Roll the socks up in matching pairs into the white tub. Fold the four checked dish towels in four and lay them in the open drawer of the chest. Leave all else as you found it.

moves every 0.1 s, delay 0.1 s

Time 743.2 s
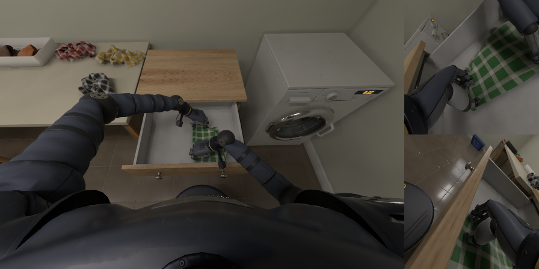C562 R499672305499600500400499499036t515521624i521572626m504572625r487573622l473575610e579627252 L497672353501600500400501499036t515479624i521428625m504427625r487427622l473425609e426579311 E500562

Ri500501499m500502500 L500501500
L500501500
R500502499m500502501 L500502500
L500502500
Rt500502500i500499501m500499501r500498500l500498500 Lt500498500i500501500m500502500r500502500l500502500
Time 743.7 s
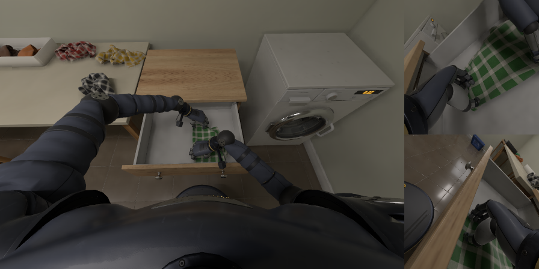C562 R499672305499600501400499499036t515521624i521573625m504572625r487573622l473575610e579627252 L497673353501600500400501499036t515479624i521428625m504428625r487427622l473425609e427579311 E500562

R500502500t501510499i500497500m500499500r500496500l500496500 L500502500t501493499i500503500r500506500l500506500
Rt502521495i500491499m500496499r500496500 Lt501486497i500506499m500504499
Rt503527492i500487497m500494498r500496500l500496500 L500502500t501483496i499508499m500505499r500505500l500505500
R500501500t501516495i500491498m500495499r500496500l500496500 L499502500t500490498i499505499r500503500l500503500
R500501500t500501500i500497500m500497500r500495500l500495500 Lt500499500i500502500r500503500l500503500
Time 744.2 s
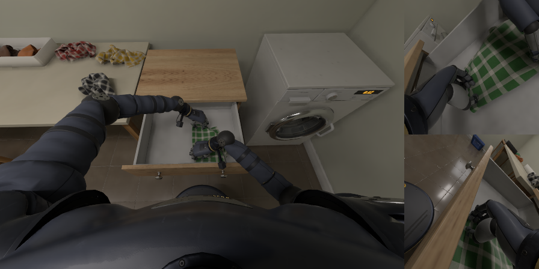C562 R499673305499600500400499499006t517544619i521562623m504567623r487568622l473570610e579627252 L497673353501600500400501499016t516464621i521434624m504433624r487433622l473431610e427580310 E500562

Rt499492504i500502501m500499501r500495500l500495500 Lt499514503i501494501m500496501r500495500l500495500
R500501500t499490504i500503501 L499502500i501492501m500494501
R500500500t499494503i500502501m500499501r500497500l500497499 L500500500i500492501
Rt500498501i500500501 Li500493501m500495501
Rm500499500r500498500 Li500495501m500497501
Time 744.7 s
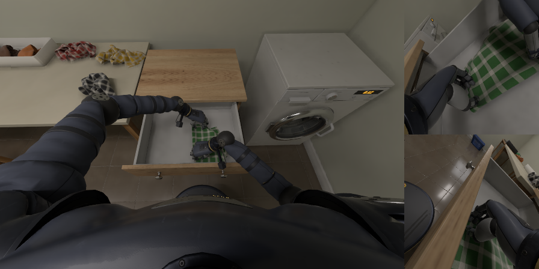C562 R499673305499600500400499499012t516537622i521563624m504564624r487562622l473564609e579627252 L497673353501600500400501499030t515475624i521430625m504430625r487429622l473427610e427580311 E500562

Rt500502500i500498500m500498500r500498500l500498500 Lm500498501
Lm500499501
Rt500501500i500499500 Lt500502500m500499501r500499500l500499500
R500501500t500497500i500501500r500501500l500501500 L500502500
R500502500t499493502i500502501m500501501r500504500l500504500 Lt500502501
R500502500t499492502i500503501m500502501l500505500
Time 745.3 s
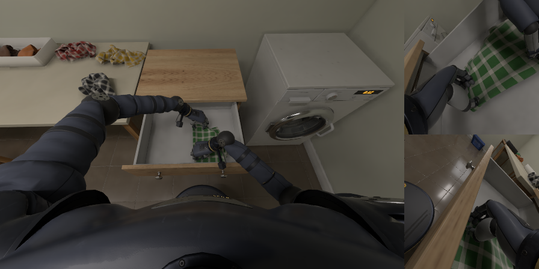C562 R499673305499600501400499499011t516537623i521562624m504562625r487561622l473562609e579627252 L497673353501600500400501499034t515477624i521428625m504428625r487428622l472426610e427580311 E500562

R500502501t499495502i500502501m500501501l500503500 Lt501499500i500501500m500501500r500505500l500505500
Rt500496501 L501503500t501489498i500507499m500504499r500506500l500506500
Rt500498501i500501501m500500501r500499500l500499500 Lt502479494i500512497m500507498r500506500l500506500
Rt500498500 Lt503472490i499516496m500509498
R500503500t500501500r500495500l500495500 Lt503474489i499516495m500509498r500503500l500503500
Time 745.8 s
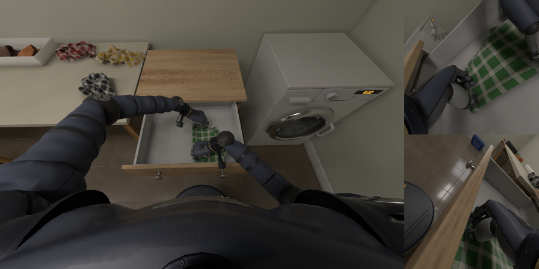C562 R499673305499600501400499499014t515533624i521561625m504562625r487563622l473566609e579627253 L497674353501600500400501499013t516462621i521436624m504433624r487434622l472432610e427580311 E500562

Rt500506498i500498499m500498499r500494500l500493500 Lt501487495i499510498r500504500l500504500
R501502500t500510498i500496499 L499502500t498521508i501492503m500496503r500498500l500498500
Rt500508498i500497499 Li501491503m500493504
R499500500 L500500500i501489503m500492504
Rm500498500r500499500 Li501490502m500492503
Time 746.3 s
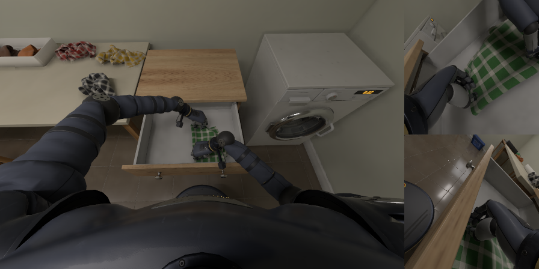C562 R499674305499600501400499499006t515539623i521558624m504561625r487557622l473558609e579627253 L497674353501600500400501499015t515468624i521438624m504437624r487434622l472432610e427580311 E500562

Lt500504500i500492501
Rr500499500 Li500493501
Rt500503500i500499500r500499500
Rt500501500 Lt500499500r500502500l500502500
R501501501t500498501i500501501m501500500r500501500l499501500 L500503500t500494499i500502500m500501500r500505500l500505500
R501502501t500494501i500502501m500501500r500504500l499504500 Lt501487497i500507498m500504499
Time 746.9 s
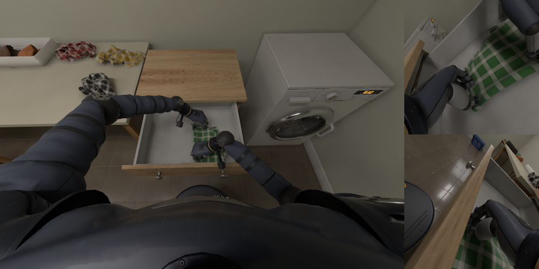C562 R499673305499600501400499499003t515540623i521557624m504559625r487556622l473558609e579627253 L497673353501600500400501499026t515473624i521431626m504432625r487433622l472431610e427580311 E500562

Rt500493501i500503501r500505500 Lt501482494i500510497m500506498
R500503500l500503500 L500503500t501488496i500507498m500504499
Rt499494502i501504501 L500503500t499511503i500497502m500498501r500496500l500496500
Ri501503501m500500501r500500499 L499503500t499514505i500495502m500498502r500497500l500497500
Ri501504501r500499500 L499503500i500495502m499497502
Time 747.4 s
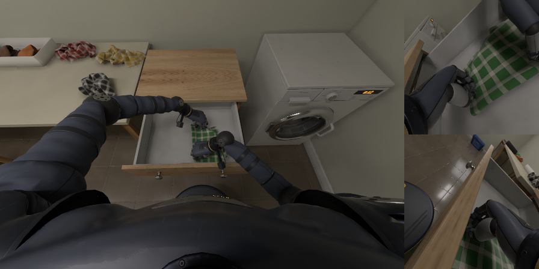C562 R499674305499600501400499499008t515536623i521558625m504560625r487561622l472562609e579627253 L498674353501600500400501499005t516458620i521440624m504438623r487437622l472435610e427580311 E500562

Rt500499500i500501500r500495500l500495500 L500504500t500502500i500497501r500504500l500504500
Rt500505499i500498500m500499500r500494500l500494500 Lt500495499i500501500m500499501r500506500l500506500
Rt501509497i499495499m500498499 Lt501489497i500503499m500501500
Rt501510497 Lt502482494i500507498m500503499
Rt501509497i500495499m500497499r500498500l500499500 Lt503477490i499511496m500505498
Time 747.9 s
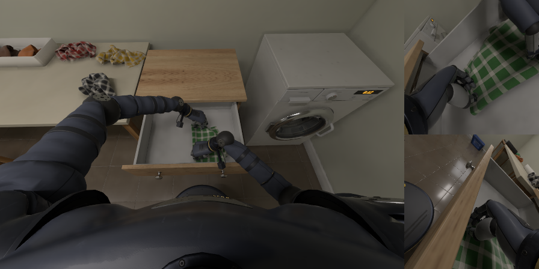C562 R499674305499600501400499499004t515539623i521557625m504559625r487555622l472557609e579627253 L498674353501600500400501499010t515464623i521440624m504438624r487440622l472438610e427581311 E500562

Ri500497499 Lt502483493m500504499
R501503500t499492503i501503501m500501501r500504500l500504500 Lt498515506i500495503m500496503r500498500l500497500
R500500500500500500500i500504501 L500500501500500500500t500510504i500497501m500496502r500501500l500501500
Ri500505501 Lt501498499i500503499m500500501r500503500l500503500
Rt500494502i500504502 Lt503480491i500510496m500505499
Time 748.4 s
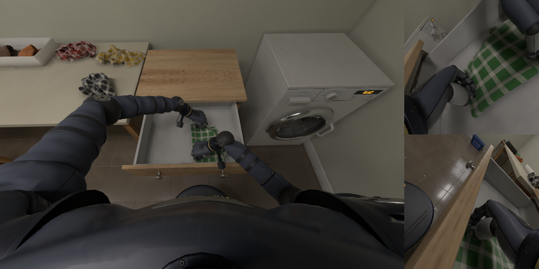C562 R499673305499600501400499499004t515539624i521557625m504558625r487558621l473560609e579627253 L498674353501600500400501499005t515461623i521442624m504440624r487441622l472438610e427580311 E500562

Rt500495501i500503501 Lt502480491
Lt502486494
Rm500499500 Lt499516505i500494502m500494503r500495500l500495500
R500502500 L500502500m500493503
R500503500t500496501i501502501 L500503499i500493503m500492503
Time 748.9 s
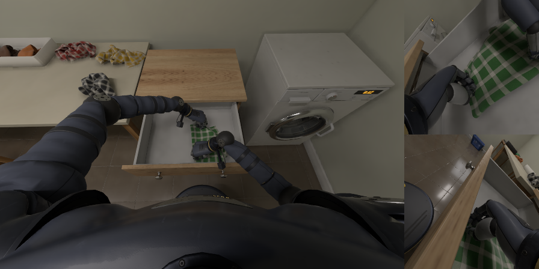C562 R499673305499600501400499499007t515537624i521558625m504558625r487558621l473560609e579627252 L498674353501600500400501499000t516453620i521443624m504444623r487443622l472441610e427581310 E500562

Li500493502m500493503
Rt500498500i500501501r500499500l500499500 Li500494502m500494503r500501500l501500500
R501504500 Lr500501500
Rt499500500i500501500 Lt500498500i500498501m500497502r500505500l500505500
R501503500t500499500i501500500r500499500l500499500 Lt501493498i500502499m500500501
Rt500504499i500498499m500499499r500494500l500494500 L501504500t501487496i500505498m500502499
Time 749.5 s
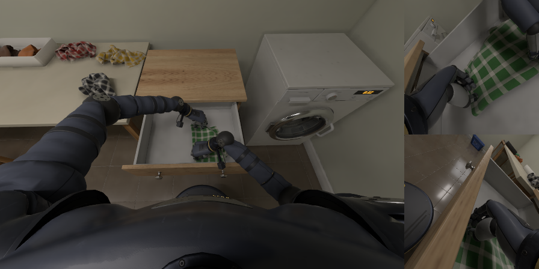C562 R499674305499600501400499499006t515536624i521557625m504557625r487558621l473560609e579627253 L498674353501600501400501499011t515466624i521440625m504440625r487441622l472439610e427581311 E500562

Rt501508497i500495498m500498499 Lt501487496i500506498m500502499r500502500l500502500
Rt501513496i499493498m500497499 Lt501492498i500504499
R500503500t501513496i499493498m500497499 Lt499510503i500496502m500498502r500496500l500497500
R500500500t501508497 L500500500500500500500t500507502i500497501r500501500l500501500
Rt502507497i500495498r500499500l500499500 Lt501500500i500501500m500499501
